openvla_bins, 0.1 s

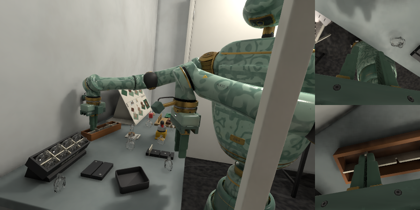R -307 109 831, -8 97 21, 46 -15 88, 2. L 66 133 510, -7 98 21, -18 -22 96, 30. Base. Camera 343, 8 -97 -21

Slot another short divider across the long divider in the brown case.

128 131 128 128 128 128 0 128 128 128 128 128 128 70 128 128 128
